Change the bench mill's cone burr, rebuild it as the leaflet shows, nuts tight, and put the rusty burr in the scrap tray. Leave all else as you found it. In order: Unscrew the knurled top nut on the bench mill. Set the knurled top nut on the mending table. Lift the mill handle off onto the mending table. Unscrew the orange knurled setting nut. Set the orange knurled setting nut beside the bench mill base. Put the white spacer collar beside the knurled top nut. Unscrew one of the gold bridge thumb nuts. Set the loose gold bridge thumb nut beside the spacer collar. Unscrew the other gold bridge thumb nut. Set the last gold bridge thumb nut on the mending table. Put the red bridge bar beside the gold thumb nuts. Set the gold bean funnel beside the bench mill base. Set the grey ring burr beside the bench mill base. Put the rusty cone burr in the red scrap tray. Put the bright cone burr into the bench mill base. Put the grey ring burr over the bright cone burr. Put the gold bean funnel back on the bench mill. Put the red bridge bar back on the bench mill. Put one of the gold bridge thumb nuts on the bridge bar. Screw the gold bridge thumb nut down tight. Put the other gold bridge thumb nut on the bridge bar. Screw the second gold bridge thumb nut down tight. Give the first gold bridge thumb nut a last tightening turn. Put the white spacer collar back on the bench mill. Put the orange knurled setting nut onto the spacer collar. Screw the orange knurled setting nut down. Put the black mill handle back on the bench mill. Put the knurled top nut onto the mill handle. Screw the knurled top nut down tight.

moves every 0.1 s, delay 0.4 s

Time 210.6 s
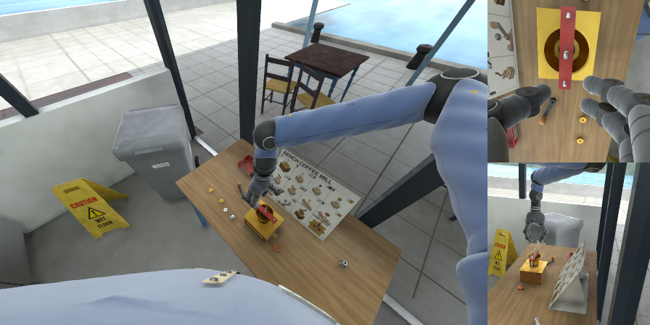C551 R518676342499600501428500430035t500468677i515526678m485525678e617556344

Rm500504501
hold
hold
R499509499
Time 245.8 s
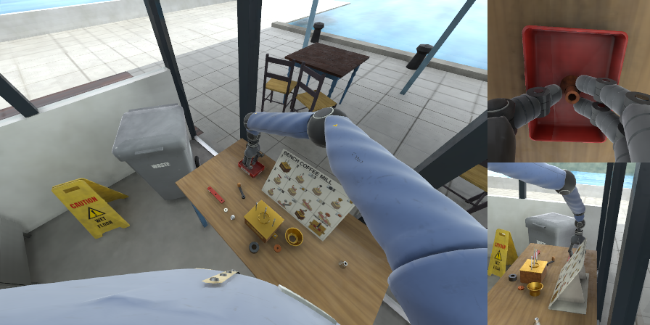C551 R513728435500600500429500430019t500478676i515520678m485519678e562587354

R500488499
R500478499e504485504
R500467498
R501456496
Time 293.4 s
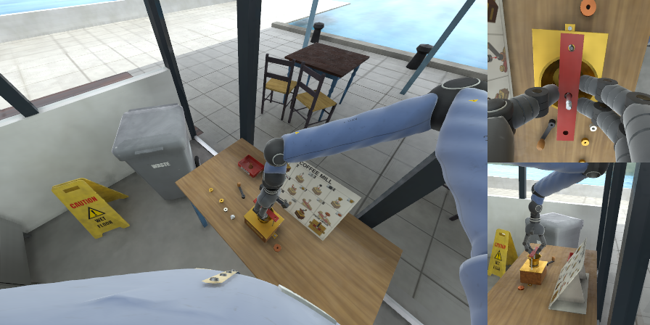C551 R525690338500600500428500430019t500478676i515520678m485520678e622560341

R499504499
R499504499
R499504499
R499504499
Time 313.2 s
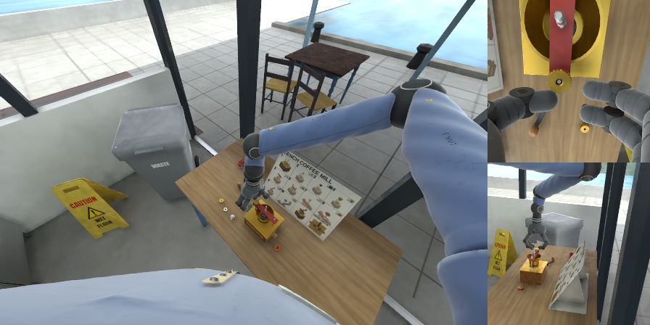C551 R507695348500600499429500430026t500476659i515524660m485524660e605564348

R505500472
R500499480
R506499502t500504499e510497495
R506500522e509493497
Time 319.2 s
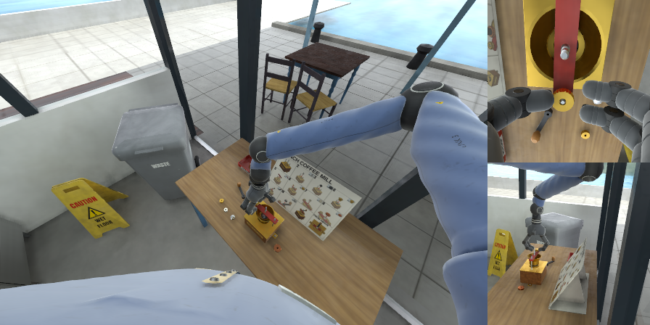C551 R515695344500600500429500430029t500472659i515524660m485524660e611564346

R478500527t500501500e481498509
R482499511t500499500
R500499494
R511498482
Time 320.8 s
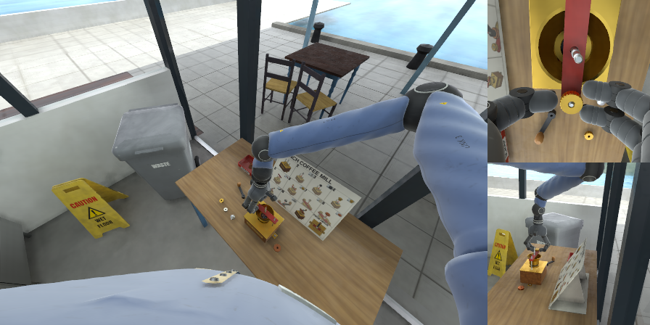C551 R515696348500600500428500430025t500476658i515524660m485524660e612564345

hold
R492499506
R484499510
R476499500
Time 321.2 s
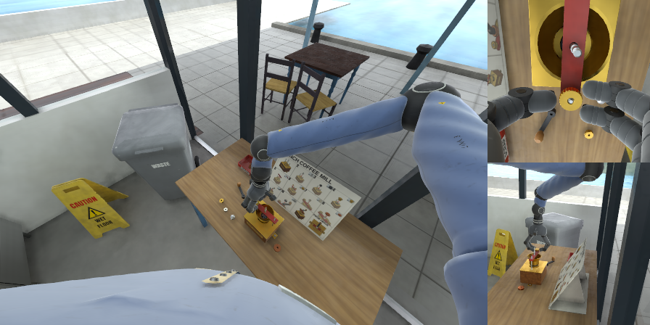C551 R515696348500600500428500430027t500475658i515524660m485524660e612564346

R476499487
R493499489
R514499498e517497494
R524499495e524495491
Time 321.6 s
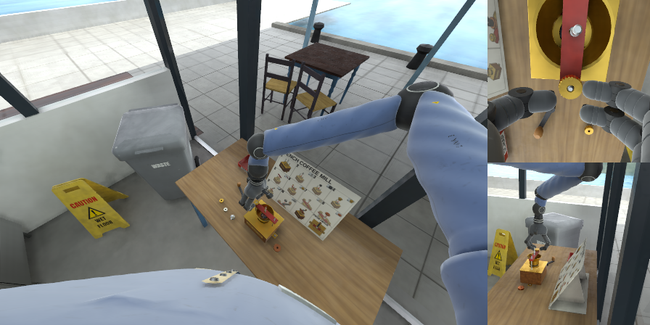C551 R511696351500600500428500430027t500475658i515524660m485524660e609564347

R523499484
R510499474t500502500
R500499474
R502499493t500504499
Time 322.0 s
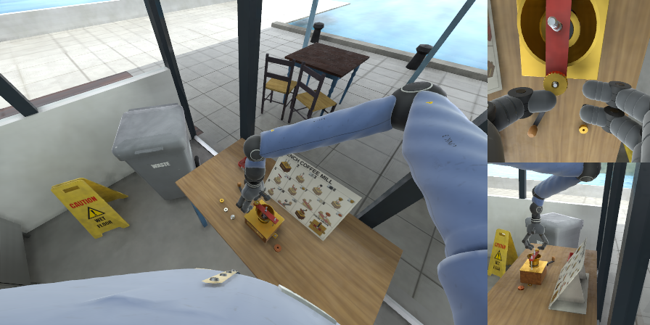C551 R511696348500600500429500430027t500474658i515524660m485524660e607565348

R509499516t500504499
R498500530
R480500529t500500499e482499508
R469499510t500499500e472500512
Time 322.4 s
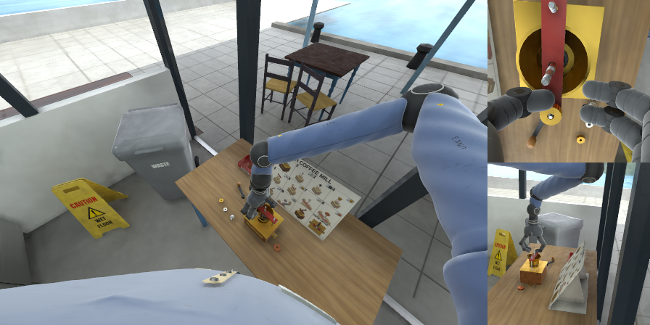C551 R514696340500600500429500430028t500474659i515524660m485524660e611565346

R471498492
R492499489
R515499496
R524499494
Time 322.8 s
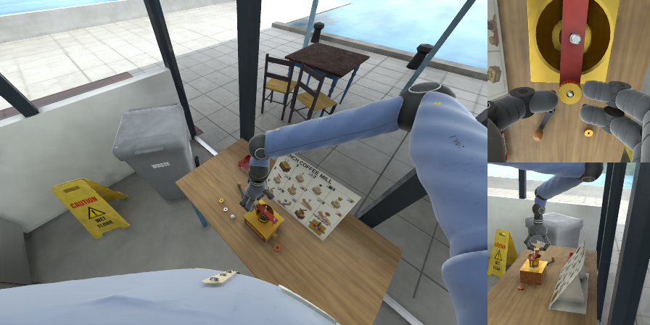C551 R511696351500600500428500430026t500476658i515524660m485524660e609565346

R523500484
R511500474
R500500473
R502499492t500504499e507500497
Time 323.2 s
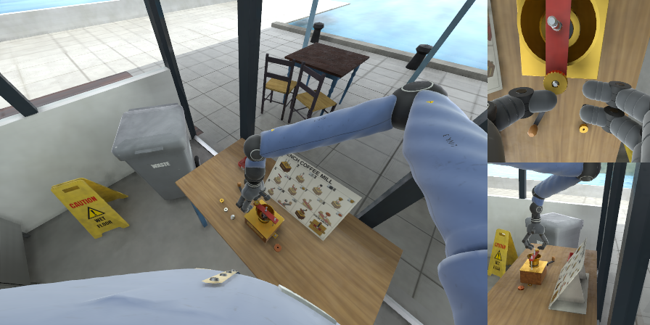C551 R511695349500600500429500430027t500474659i515524660m485524660e607565348

R508499516e510493496
R495500528t500502499
R477501526t500499500
R482499511t500499500
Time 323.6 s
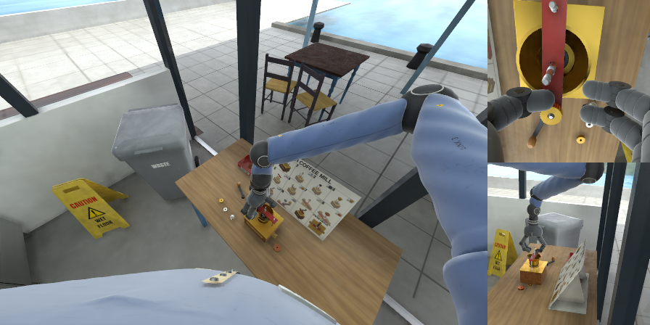C551 R514696340500600500429500430028t500474659i515524660m485524660e611566346

R500498494
R511498482
R511499479
R503499476
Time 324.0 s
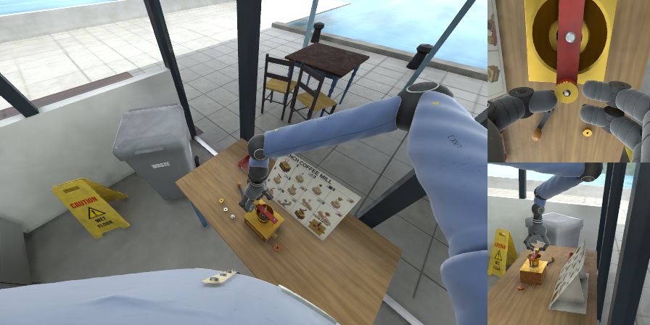C551 R511696350500600500428500430026t500475658i515524660m485524660e609565347

R496499478t500503499
R501499498
R510500519t500503499e512495495
R505499524e506493498
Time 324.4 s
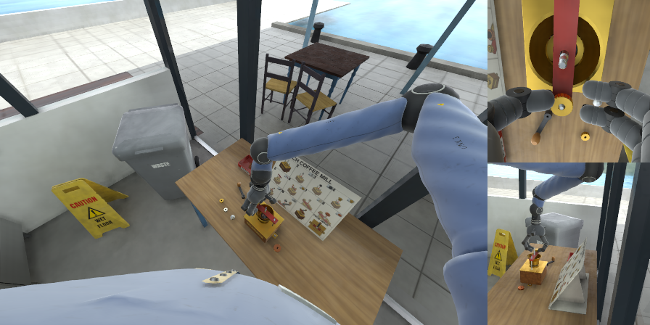C551 R515696344500600500428500430029t500473659i515524660m485524660e612565346

R494499517
R491499507t500499500
R495499502
R498499499
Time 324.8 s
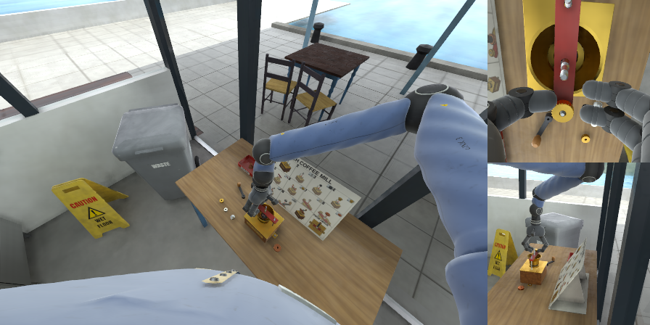C551 R518696345500600500428500430026t500476658i515524660m485524660e614565345

hold
hold
hold
R499493499
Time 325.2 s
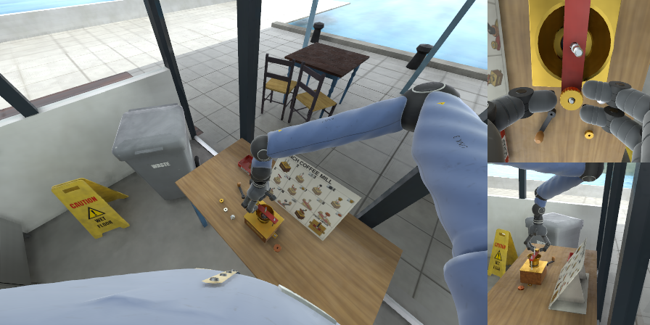C551 R515696348500600500428500430026t500475658i515524660m485524660e612564346

R499486499
R499477500
R497471500
R490468504
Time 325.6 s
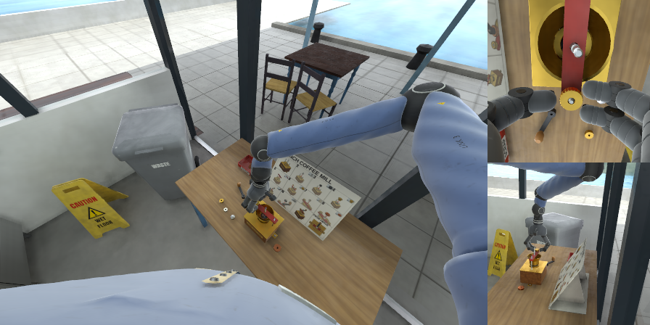C551 R515696348500600500428500430027t500475658i515524660m485524660e612564346

R480472508e486480507
R467490515
R456510520
R452523523
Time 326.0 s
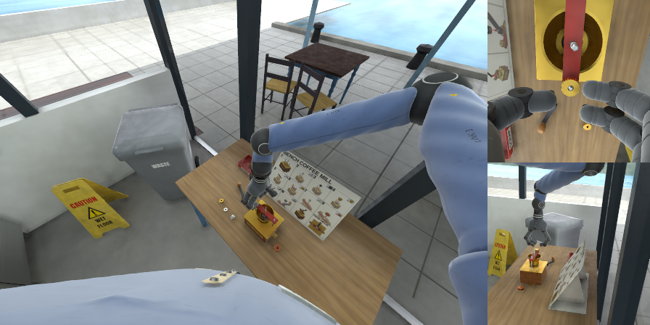C551 R515686348500600500428500430027t500475658i515524660m485524660e613559346

R454528522e455523512
R456531520e456523510
R458533519
R459537518
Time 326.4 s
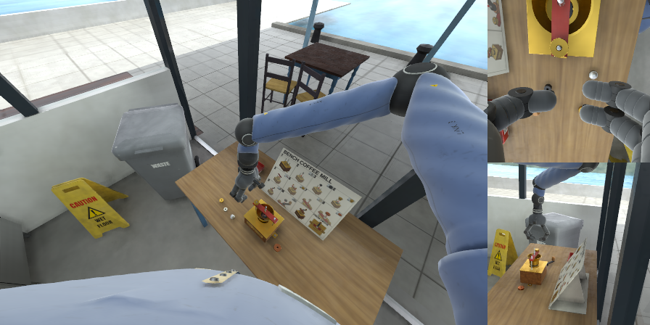C551 R500684356500600500428500430027t500475658i515524660m485524660e601555351

R462537518
R467540515
R472540513
R480536509e476525497
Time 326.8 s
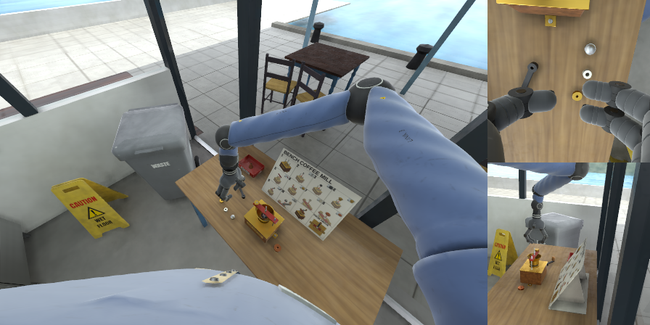C551 R483698364501600499428500430027t500475658i515524660m485524660e582566355

R488531505e483519497
R495522502e492515497
R498514500
R500506500
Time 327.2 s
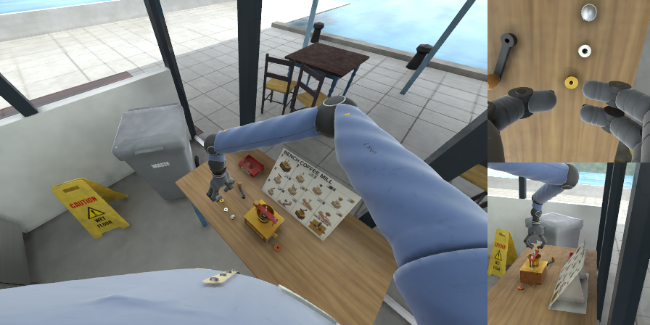C551 R470714371501600499428500430027t500475658i515524660m485524660e566578355

hold
hold
R499499499
hold
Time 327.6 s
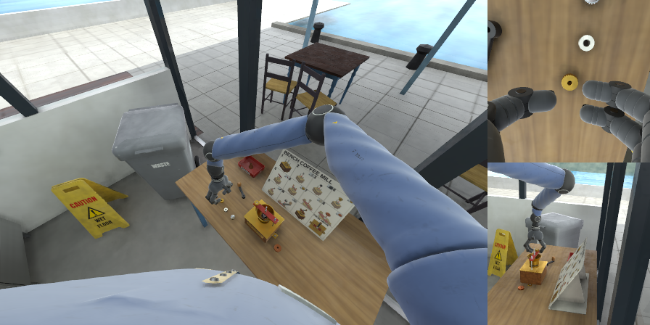C551 R468723372501600500428500430027t500475658i515524660m485524660e560585354

hold
hold
R500499498
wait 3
R500510499
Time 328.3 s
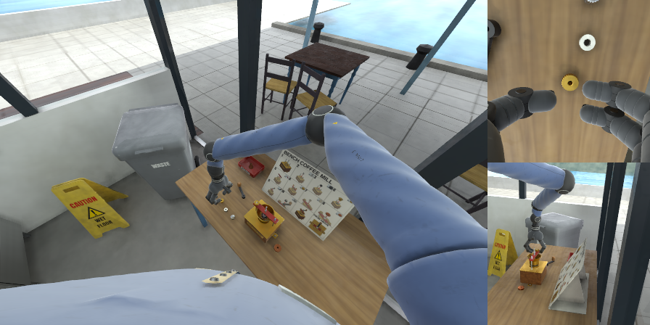C551 R468723372500600500428500430027t500475658i515524660m485524660e560585354

R500522499
R499527499
R499524500e498524493
R500519499e502525492
R501512499e504521493
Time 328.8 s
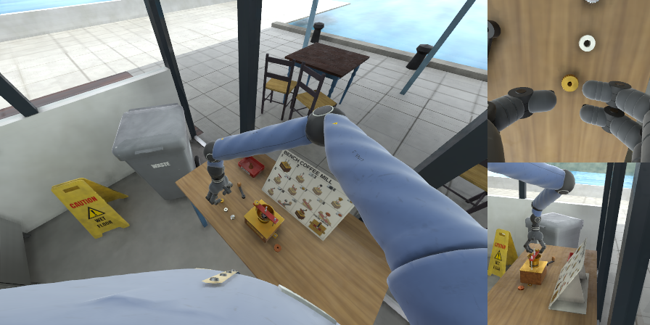C551 R468725372500600500428500430027t500475658i515524660m485524660e560586354

R500505499
hold
hold
hold
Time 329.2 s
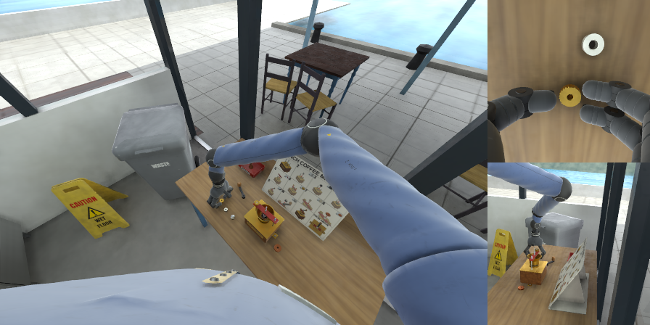C551 R468735372500600500428500430027t500475658i515524660m485524660e559596351

Rt500505500i500495500m500495500
R500499499
Ri500495500m500495500
Rt500503500i500495500m500495500
Ri500495500m500495500
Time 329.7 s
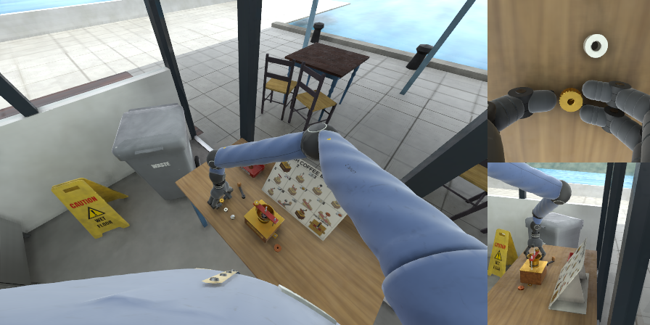C551 R468737372500600500429500430027t500475658i515524660m485524660e559599351

Rt500499500i500495500m500495500
Rt500500499i500499499m500499499
Rt500503498i500498498m500498498
Rt500507496i500497497m500497497
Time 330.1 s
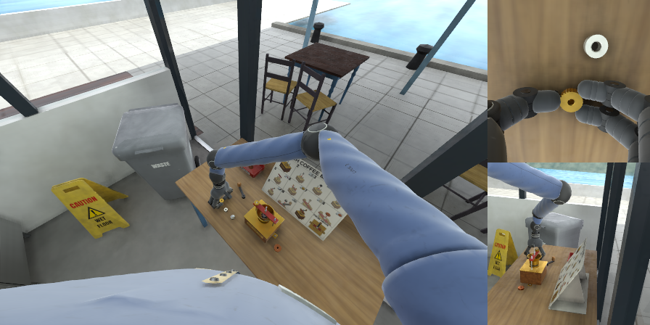C551 R468737372500600500429500430016t500480658i515518660m485518660e560599351

hold
Rt500507497i500495498m500495498
Rt500506498
hold
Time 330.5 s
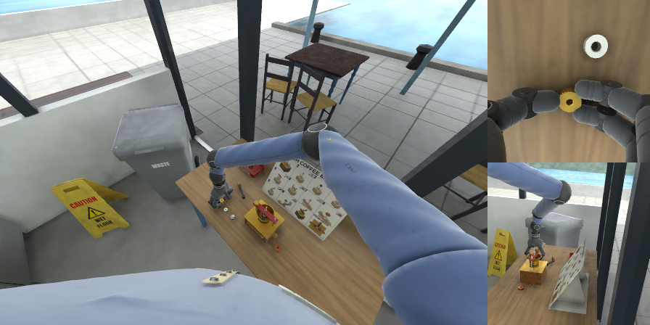C551 R468737372500600500429500430014t500480658i515516660m485516660e560599351

hold
R499492499
R499485499
R500475499
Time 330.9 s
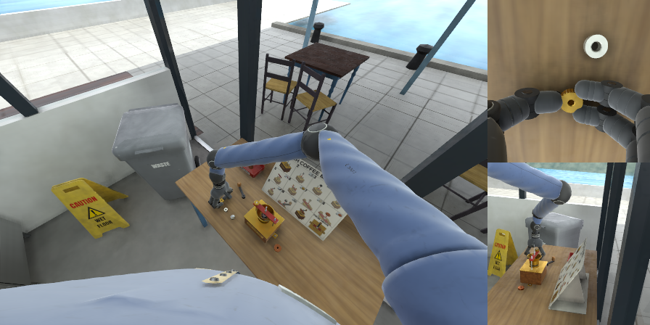C551 R468737372500600500429500430012t500482657i515516659m485516659e560599351

R502468498500499500500
R508458495500492500500
R515454490500484500500
R524451484500479500500e527456508
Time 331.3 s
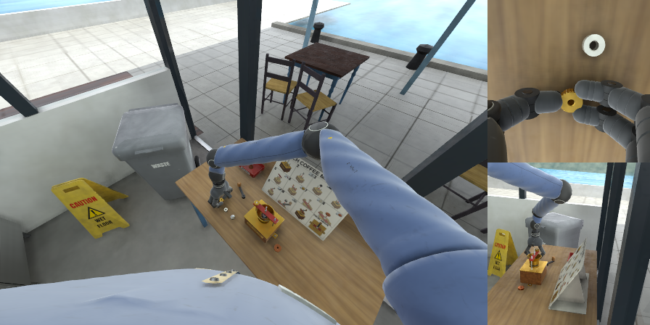C551 R468734372500600500429500430012t500482657i515516659m485516659e560597351

R531452479499477500500e533457505
R536454476499477499500e537458502
R539458474499478499500e542463498
R541461472499479500500e543464495
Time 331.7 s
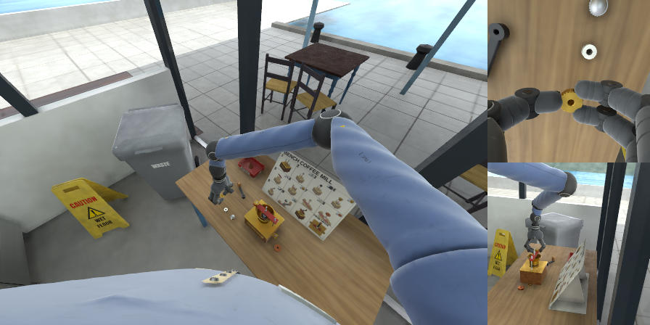C551 R471719370500600501437500422012t500482657i515516659m485516659e567586354

R543463471499480500500e545465492
R544466470499480499500e545466490
R545468470499480499500e544468488
R546471469499479499500e546472484
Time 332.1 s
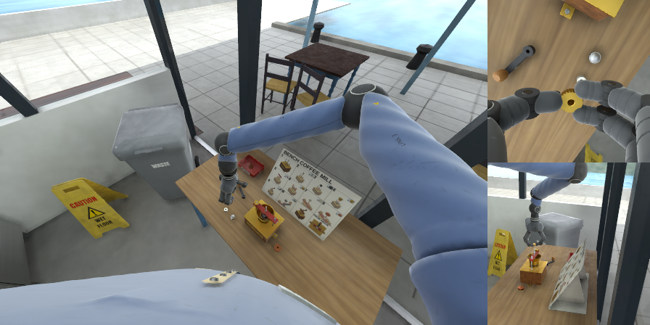C551 R485700360500600501465501406012t500482657i515516659m485516659e582568355

R547474468499478499500e548474481
R549480466499475499500e549477478
R549486467499474499500e547481476
R544500470499478499500e543495477
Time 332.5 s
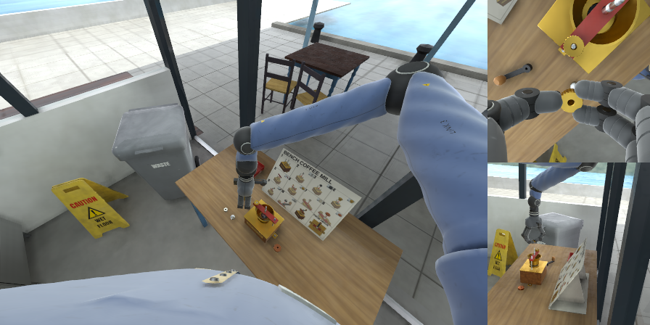C551 R504685348500600501493501400012t500482657i515516659m485516659e601554351

R536514476499485499500e535509481
R521526485499492499500e519520490
R506530494
R498525499
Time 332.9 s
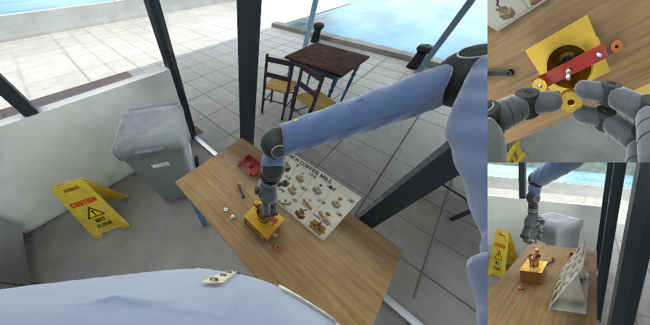C551 R524676335500600501528501404012t500482657i515516659m485516659e620543342

R498515499
R499507499
hold
hold
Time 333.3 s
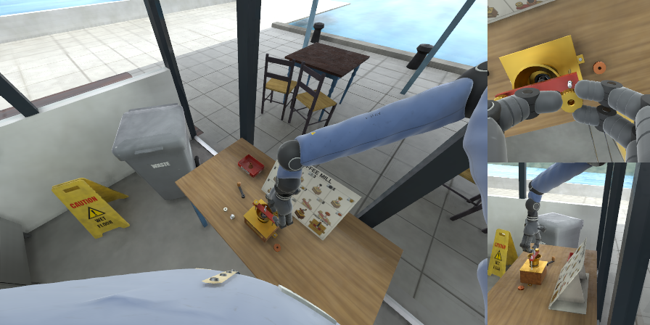C551 R534685329500600500541500409012t500482657i515516659m485516659e627549338

hold
hold
hold
hold
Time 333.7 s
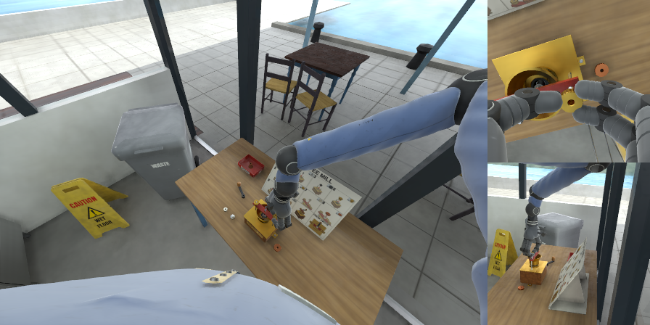C551 R534690328500600500541500409012t500482657i515516659m485516659e628553338

R498499500
hold
hold
hold
hold
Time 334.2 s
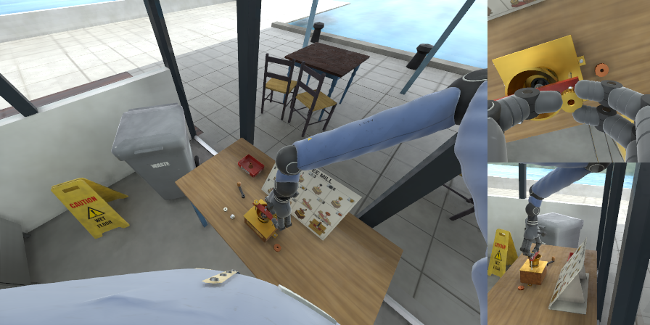C551 R534690328500600500541500409012t500482657i515516659m485516659e627553338

R499500499
R499502500
R498503500
R498504499
R499504499
R499504499
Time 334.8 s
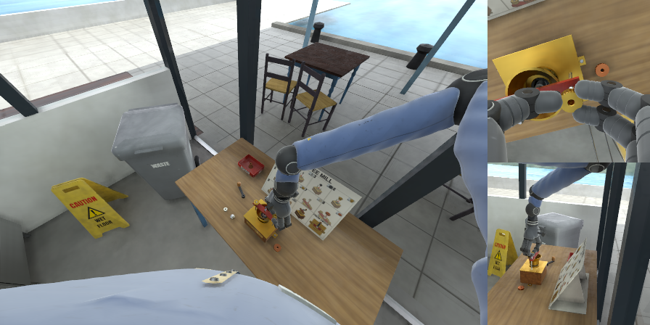C551 R534690328500600500541500409012t500482657i515516659m485516659e627553338

R499504500
R499505500
R498505500
R498504500t500505499m500494498
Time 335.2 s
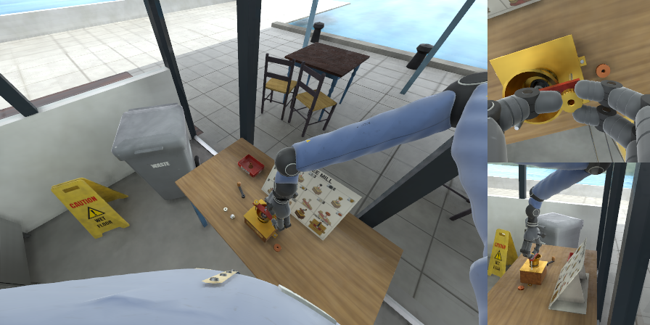C551 R534692329500600500541500409012t500482657i515516659m485516659e627555338

hold
hold
hold
R499499500500520500500e506502496
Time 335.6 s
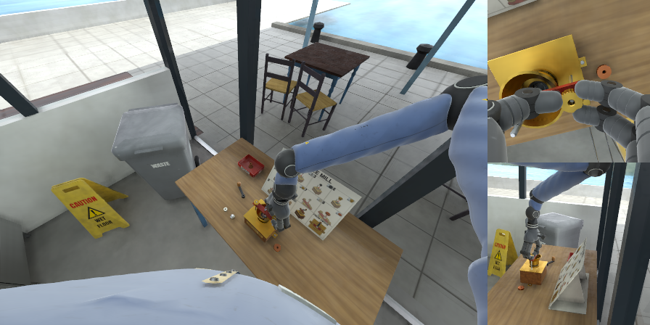C551 R534694329500600500541500409011t500482657i515516659m485516659e627557338

R500499500500540500500
R500499500500549500500e509508494
R500499499500550500500i500494497m500493496
R500498499499550500500
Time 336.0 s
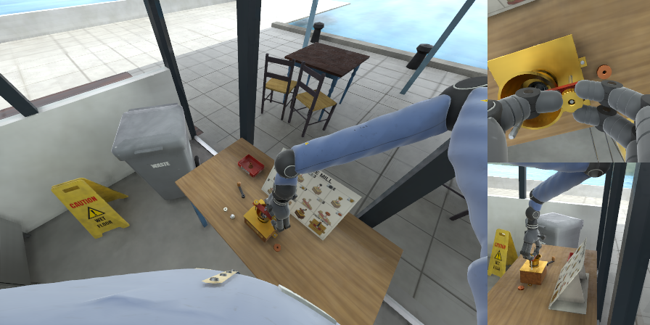C551 R534695329500600500539500408011t500482658i515516660m485516660e627558338

R499499499499550500500e507510494
R499499499499550499500
R499498499500549499500
R499498499500549500500e506509494
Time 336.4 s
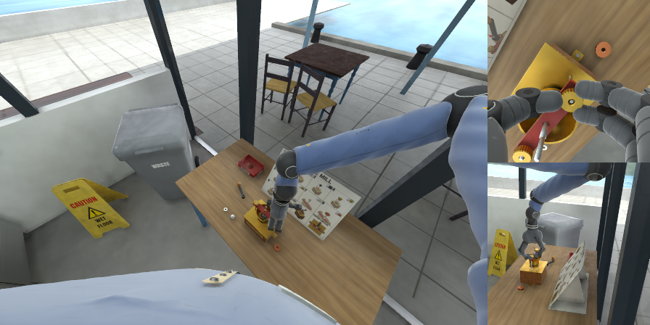C551 R534696329500600500470500405011t500482659i515516660m485516660e630562337

R499498499500550500500
R499498499499550500500
R498498499499546500500e506507495
R498498499500529500500
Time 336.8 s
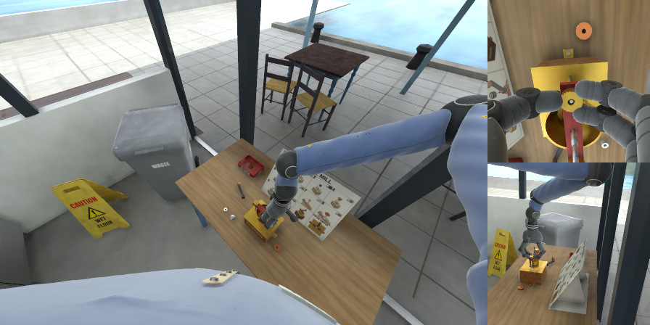C551 R535696328500600500415500448011t500482659i515516660m485516660e632566335

R498498500500511500500
hold
hold
R499499499500500500500
